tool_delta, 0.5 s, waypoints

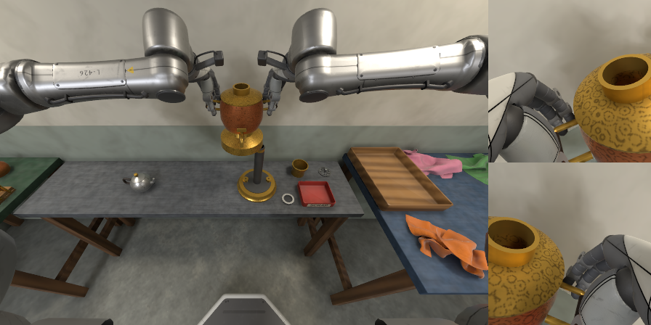R 76 263 502, -17 98 8, 0 -8 100, 43, tips 14 21 134, 25 82 136, 7 78 135, -11 74 131. L -91 263 499, 17 98 8, 1 8 -100, 43, tips 14 -22 134, 25 -84 135, 7 -79 135, -12 -76 131. Base. Head 0 46. Camera 684, 0 72 69, 100 0 0

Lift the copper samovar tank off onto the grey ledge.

R616496545500500500485t500519496i499486497m500495498r500500500 L376504505500500501485t499482496i499512498m500506498r500500500 B500500500
